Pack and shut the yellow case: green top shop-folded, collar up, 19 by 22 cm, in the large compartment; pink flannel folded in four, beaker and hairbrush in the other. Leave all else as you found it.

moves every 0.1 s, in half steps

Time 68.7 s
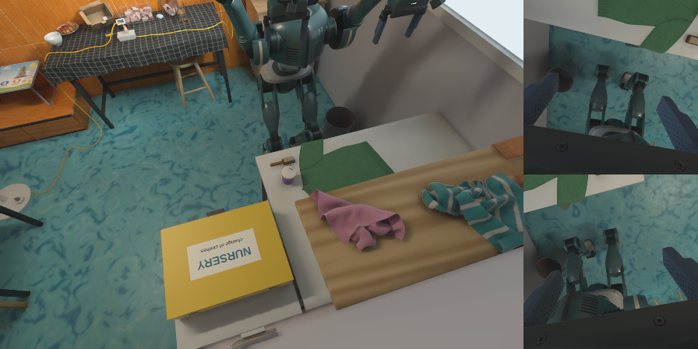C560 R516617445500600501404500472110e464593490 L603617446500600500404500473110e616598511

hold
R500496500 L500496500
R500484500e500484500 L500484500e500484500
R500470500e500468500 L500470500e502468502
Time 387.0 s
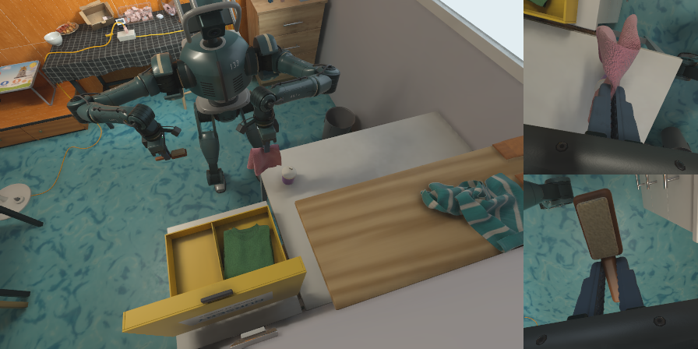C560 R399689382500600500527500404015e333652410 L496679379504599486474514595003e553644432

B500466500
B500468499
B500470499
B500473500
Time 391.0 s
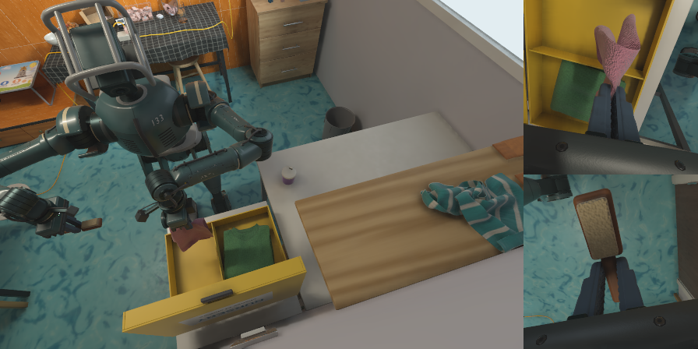C560 R340689311500600500526500404015e272652339 L436679308503599486474514595003e492644360

hold
hold
hold
hold
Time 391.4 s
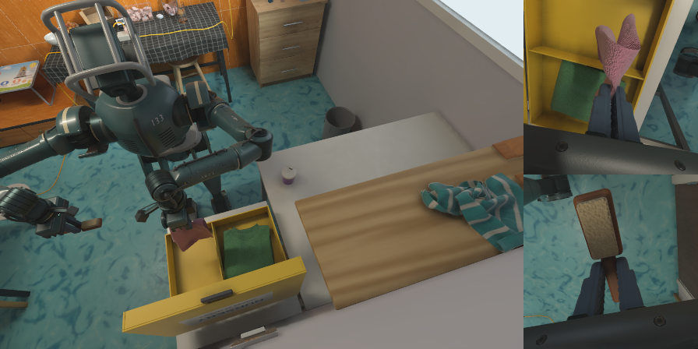C560 R340689311500600500526500404015e272652339 L436679308503599486474514595003e492644360

hold
hold
hold
hold
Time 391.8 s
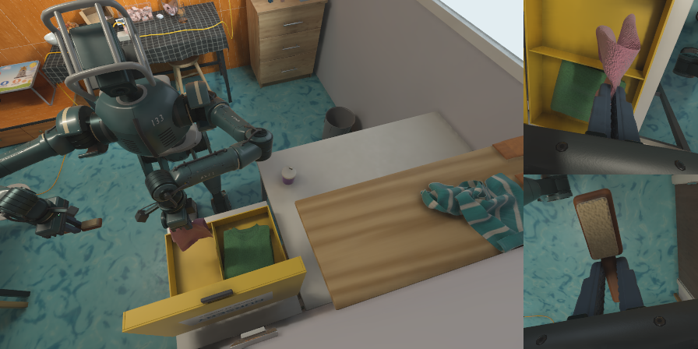C560 R340689311500600500526500404015e272652339 L436679308503599486474514596003e492644360

hold
hold
hold
hold
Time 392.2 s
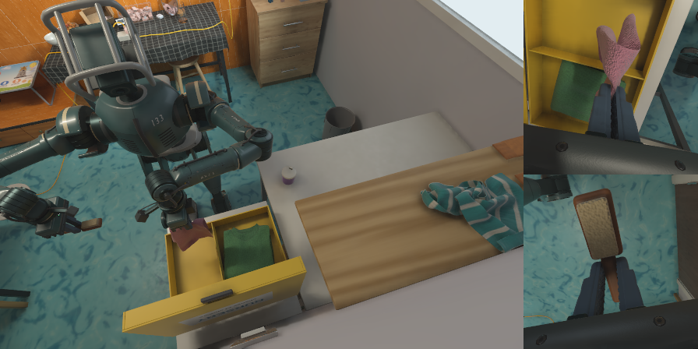C560 R340689311500600500526500404015e272652339 L436679308503599486474514596003e492644360

hold
hold
hold
hold
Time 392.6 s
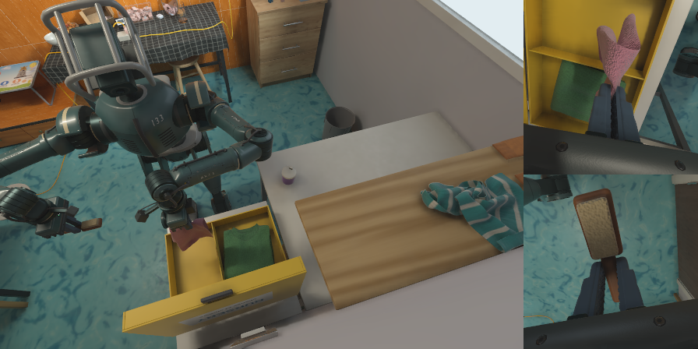C560 R340689311500600500526500404015e272652339 L436679308503599486474514596003e492644360

L499502480498500498500
L500506460496500499500
L499510452494500499500
L501514451494500499500
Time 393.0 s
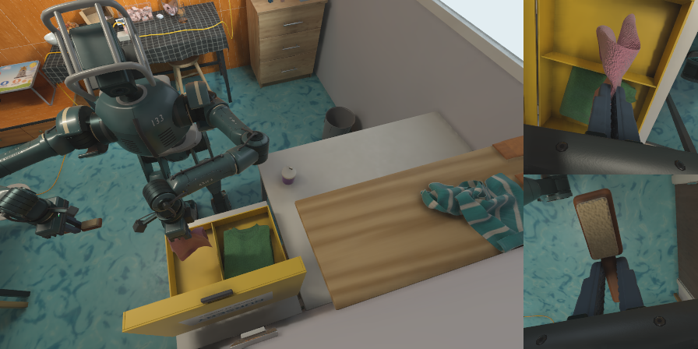C560 R340689311500600500526500404015e272652339 L436681299504599484474517595003e489644357

L501516451494500499500
L501518453494498499500
L501520453493498497500
L503522453493500497500
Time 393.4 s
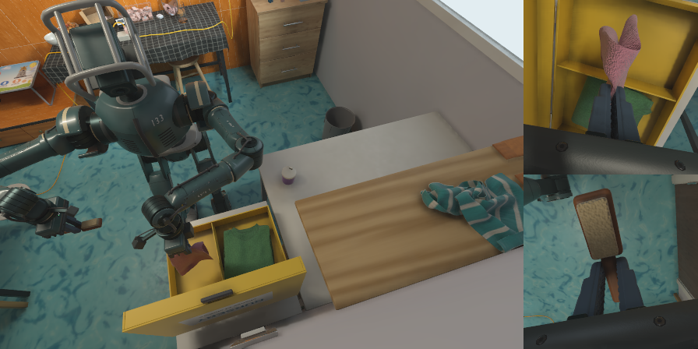C560 R340689311500600500526500404015e272652339 L437685289506598480473521594003e485646354

L503522453494500499500
L505524453494500499500
L505528451493500497500
L505532449491500497500e478512485
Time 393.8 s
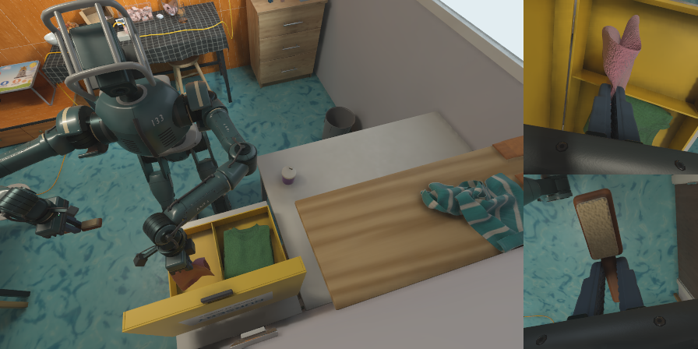C560 R340689311500600500526500404015e272652339 L438691278507597476473525593003e480649350

L504538447492500499500e478512487
L507542448492500499500
L507544454491500497500
L507542463491500497500
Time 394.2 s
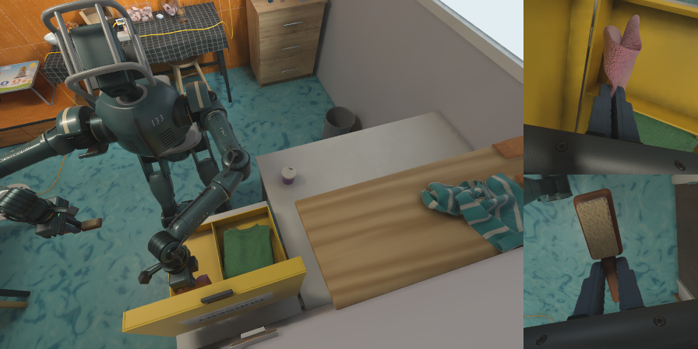C560 R340689311500600500526500404015e272652339 L439701267509595470473531591003e475653347

L504540473494500499500
L503538481496502499500
L504538487
L503534493496500499500
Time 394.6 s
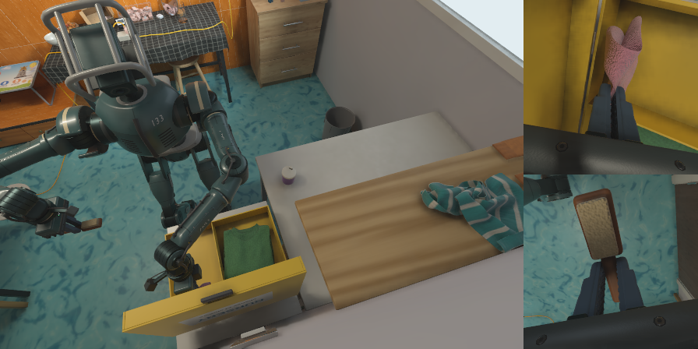C560 R340689311500600500526500404015e272652339 L440709263509594468474534591003e473658346

L498530502
L498528510496500499500
L495528519496500499500
L494528525496500499500
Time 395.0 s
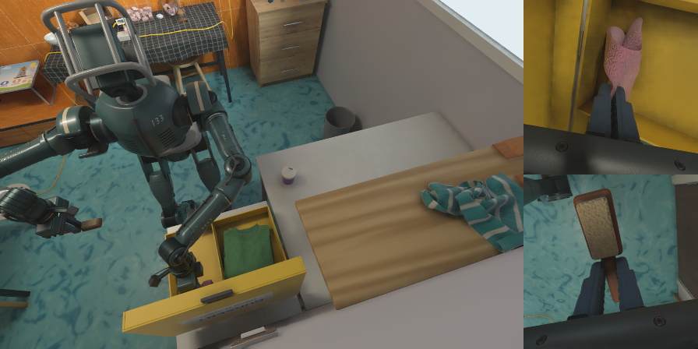C560 R340689311500600500526500404015e272652339 L439716266510593465474537589003e476662348

L492530529
L491534532498500500500e520512511
L491538534498500500500e520510511
L491538536
